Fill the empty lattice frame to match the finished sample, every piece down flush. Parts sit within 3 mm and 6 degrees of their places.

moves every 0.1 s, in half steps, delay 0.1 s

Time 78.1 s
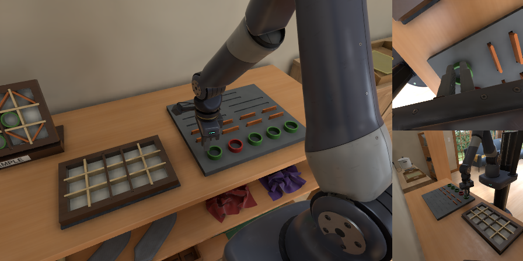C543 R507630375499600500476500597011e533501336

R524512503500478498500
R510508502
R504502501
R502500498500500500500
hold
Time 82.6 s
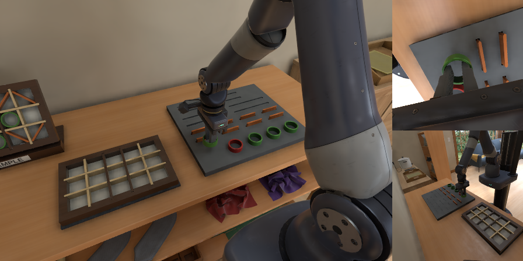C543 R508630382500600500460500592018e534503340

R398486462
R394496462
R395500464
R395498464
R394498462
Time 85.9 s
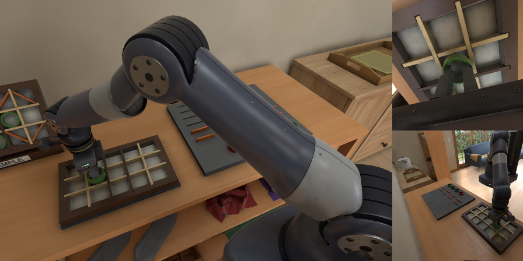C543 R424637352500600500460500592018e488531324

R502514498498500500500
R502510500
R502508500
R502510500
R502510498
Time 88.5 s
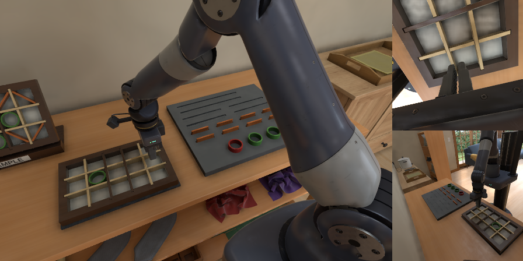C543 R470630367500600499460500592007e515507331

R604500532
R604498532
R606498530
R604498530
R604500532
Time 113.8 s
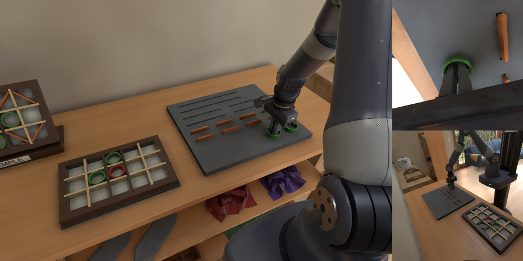C543 R568640400500600500460500592007e565509354

hold
hold
hold
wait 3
R500498500
R500486500
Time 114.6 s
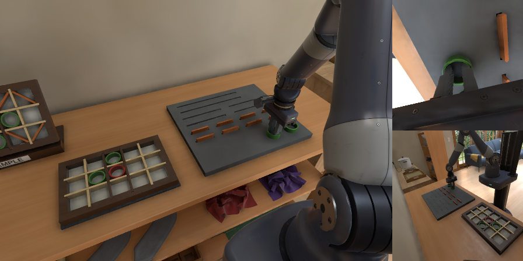C543 R568640400500600500460500592018e565509354

R498470498
R486456491
R469448485
R441456472
R416470463
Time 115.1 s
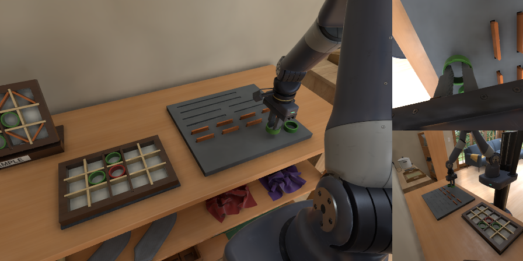C543 R565631398500600500460500592018e563504348

R405486458
R403494457
R403498456
R401500455
R403500457
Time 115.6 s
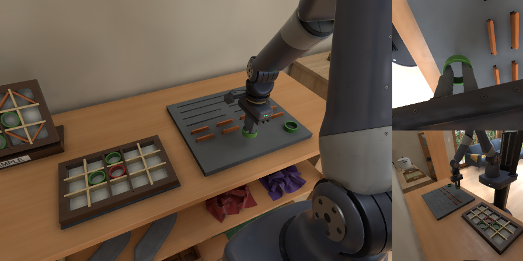C543 R540627387500600500460500592018e550499340

R401500457
R405500458
R403500456
R403498457
R403498457
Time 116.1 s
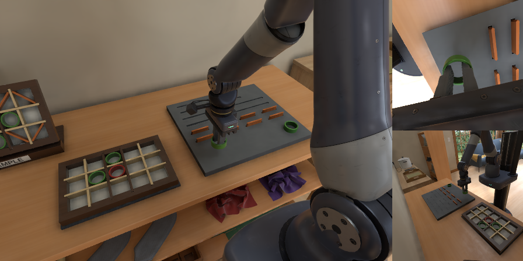C543 R513627375501600500460500592018e537498334

R405500458
R403500457
R403498457
R405498458
R403498457
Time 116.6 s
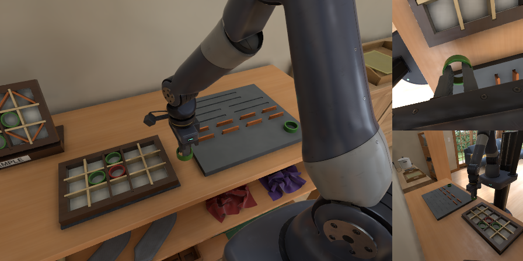C543 R487627364501600500460500592018e523501328

R405500458
R405500458
R405500456
R405504456498500502500
R409512459
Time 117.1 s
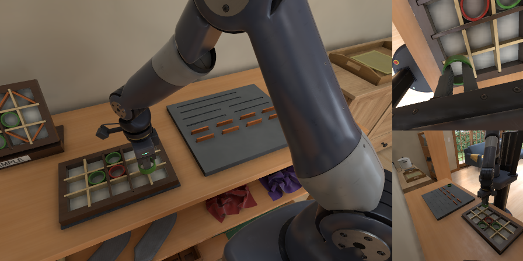C543 R457627351501600500460500592018e507508321

R429524470
R453534479
R476532488
R491522494
R500510498
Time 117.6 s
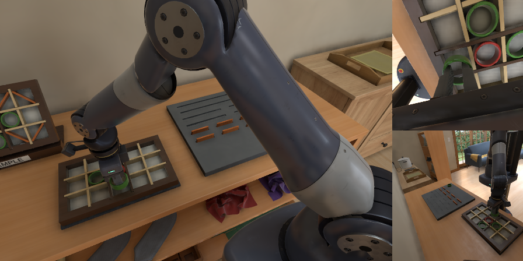C543 R443635344501600499460501592018e497517320

R502502500
hold
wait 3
R504498499
hold
R504498501
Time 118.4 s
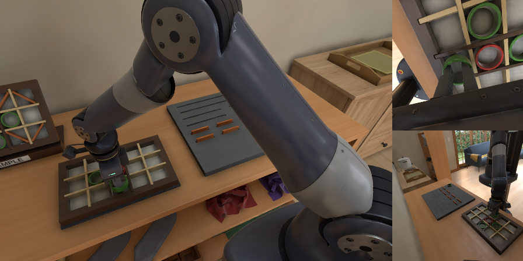C543 R443636344500600499460501592018e497517320

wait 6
R500500498
R500504498
R500508498
R502510500
R502510500
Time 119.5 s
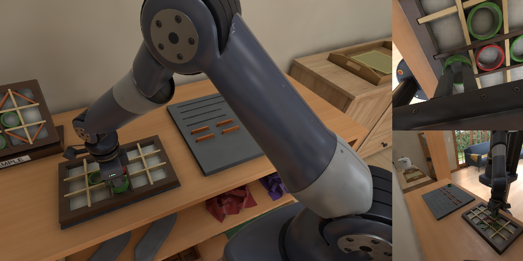C543 R443637344500600499460501592018e497517320

R502510500
R502510498
R502510498
R502510500
R502510500
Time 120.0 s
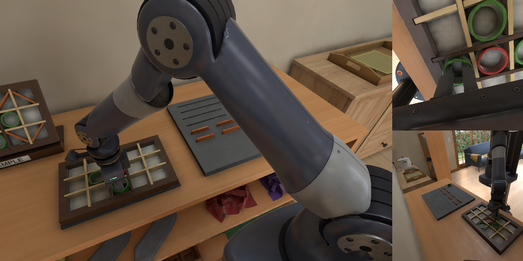C543 R443640344500600499460501592018e495519321

R502510500
R502506498
hold
hold
hold
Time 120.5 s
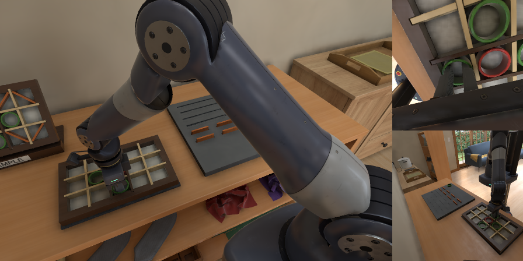C543 R443642344500600500460500592018e495520321

R502502498500500500491
R502500498
hold
R502492500
R502468500
R506446501
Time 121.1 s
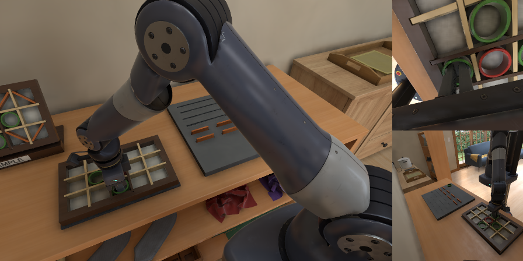C543 R443641344501600500460500592008e496519321

R526444510
R550458522500500500503
R577474532500500500503
R592488537500500500497
R599494543
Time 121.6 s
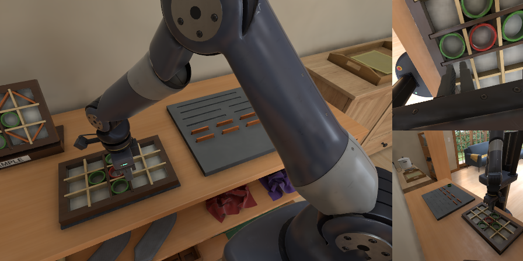C543 R453630349500600500460500592011e505510321

R601498543
R603500544
R603500544
R601498543
R599498541
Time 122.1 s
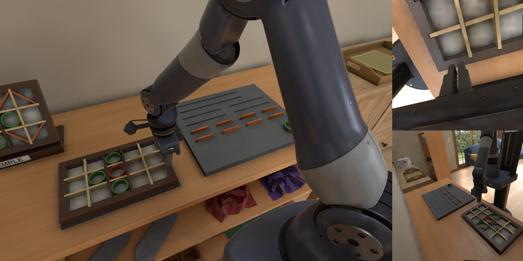C543 R480630361500600500460500592006e519503328

R603498542
R601500543
R601500543
R601500543
R599498541
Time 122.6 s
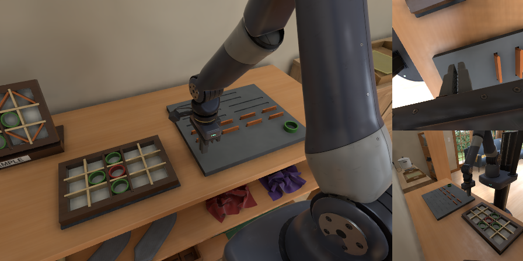C543 R507630373500600499460500592006e533500334

R601498543
R603500544
R599500543
R599498543
R601498543
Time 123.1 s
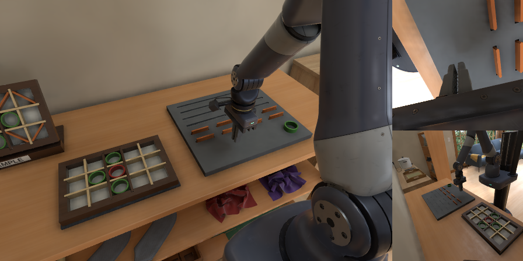C543 R534630384499600499460500592006e547500341

R601500541
R599500541
R599500543
R601500543
R601500543
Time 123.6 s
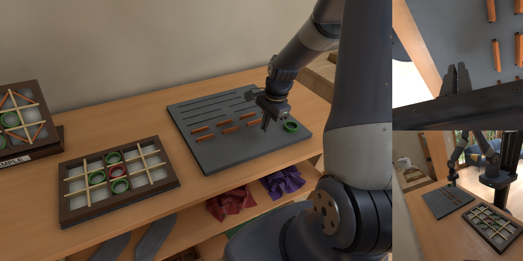C543 R564630398499600499460500592006e564504348

R595500540
R582504535
R564508527
R539512517
R521512509
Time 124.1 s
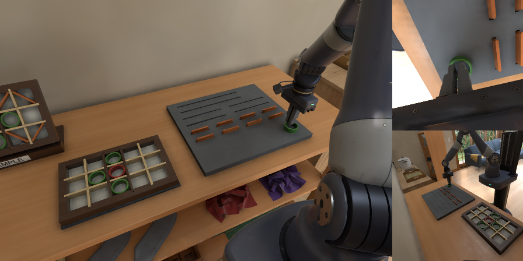C543 R584631407499600500460500592006e573508352

R508508502
hold
hold
hold
R500498500
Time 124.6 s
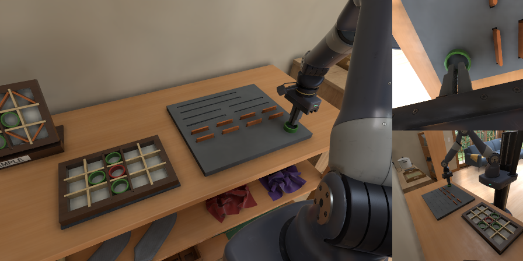C543 R587633408500600500460500592006e575510354

hold
R500508500
R498528498
R498534498
R498526498
R500512500
hold
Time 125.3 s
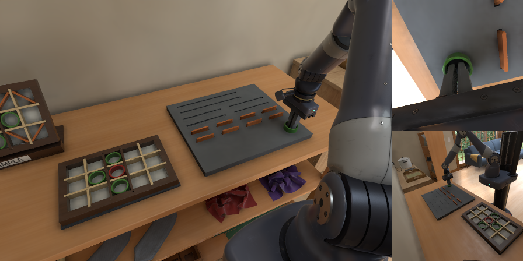C543 R587639408500600500460500592006e575513357

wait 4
R498500498
hold
hold
hold
R498498498500500500520
hold
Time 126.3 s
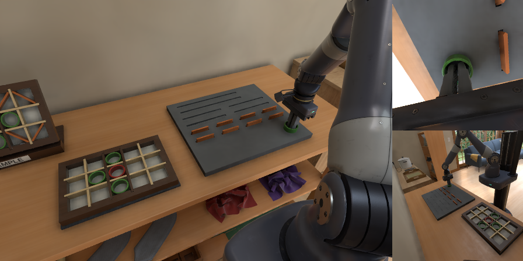C543 R587640408500600500460500592006e575514357

hold
hold
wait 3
R500498500
R500486500
R498472498
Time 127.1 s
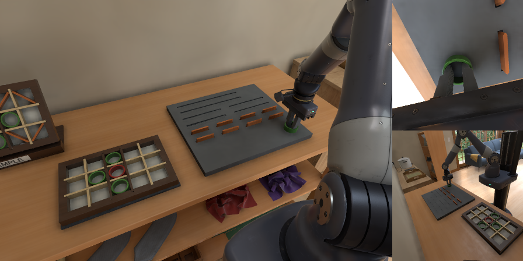C543 R586638408500600500460500592018e575513357

R485456493
R466446488
R435454477
R411470469
R395486466
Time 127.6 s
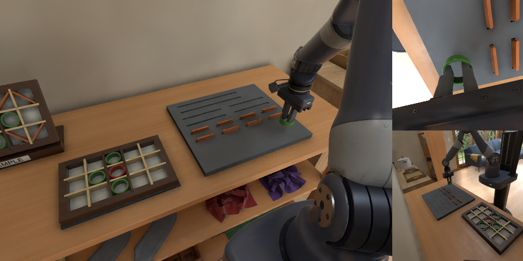C543 R576628404500600500460500592018e570506350

R395496466
R395500464
R393498464
R393500465
R395500466
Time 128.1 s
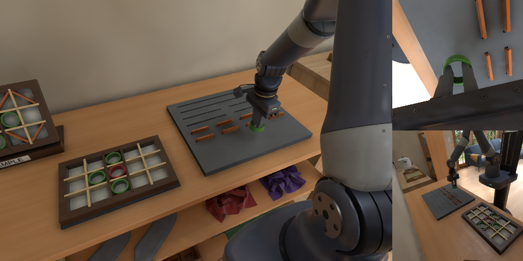C543 R544627394500600500460500592018e552501343

R395500466
R395498466
R395498464
R393498464
R395500466
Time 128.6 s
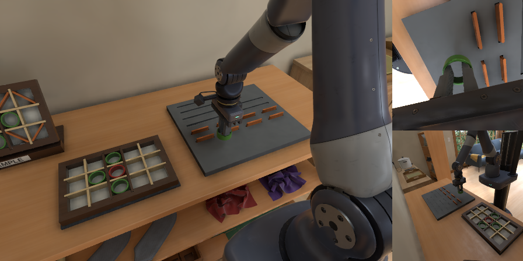C543 R518627385501600500460500592018e541500339

R393500465
R397498466
R395498466
R395500466
R395500464
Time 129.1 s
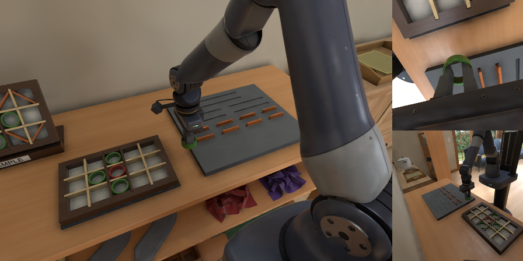C543 R486627375501600500460500592018e523504334

R397498464
R397498466
R397506466
R401514467
R422524474
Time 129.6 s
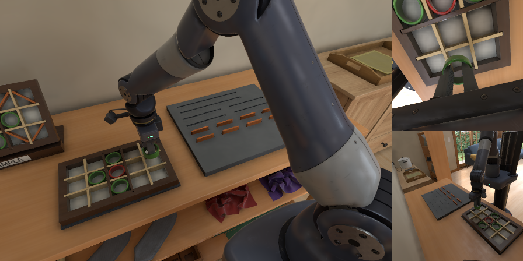C543 R461628367501600500460501592018e511510330

R449532482
R475530492
R493522496
R500510498
R502504498
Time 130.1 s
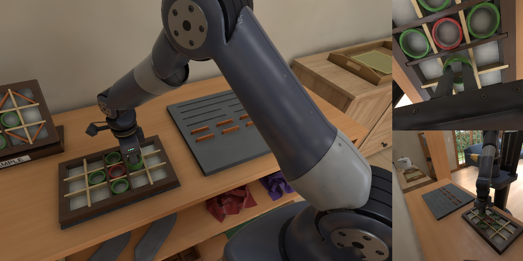C543 R450635363501600500460501592018e502518330

hold
R502498500
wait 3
R502500498
R500504498
R500506500
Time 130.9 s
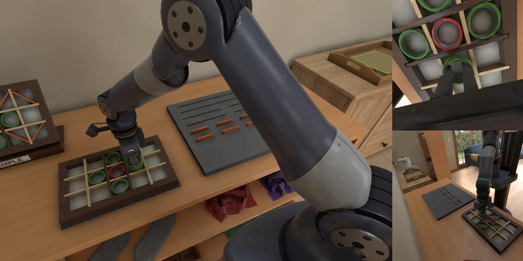C543 R450636363500600500460500592018e501518330

R500508500
R502508500
R502510498
R502510498
R502510498
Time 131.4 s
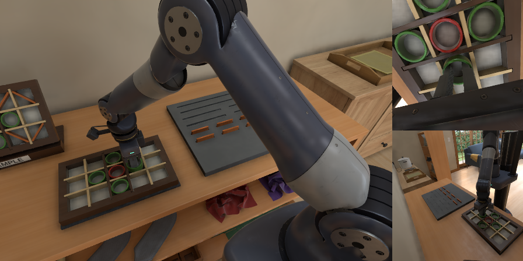C543 R450639363500600500460500592018e500520331

R502510498
R502510500
R502510500
R502508500
hold
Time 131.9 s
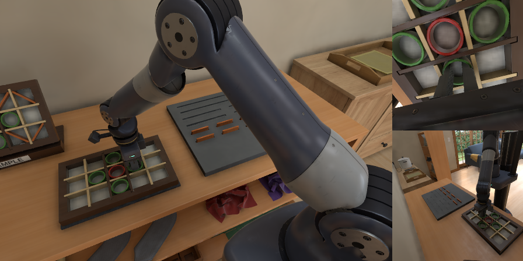C543 R450642363500600500460500592018e499521332

hold
hold
R502502498500500500493
R502500498
hold
R502492498
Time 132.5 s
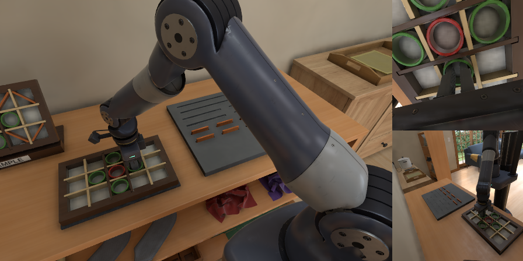C543 R450642363501600500460501592011e499522332

R502468500
R506446501
R528446512
R553462526
R577480542
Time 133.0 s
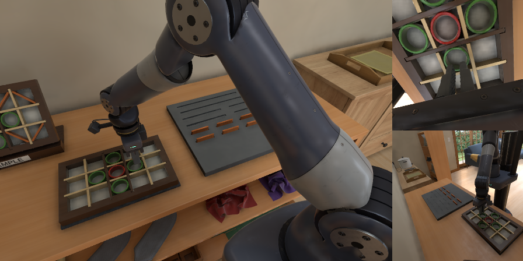C543 R454633365500600500460500592011e503516330

R591490549
R597496553
R599498553
R601498554
R599498553
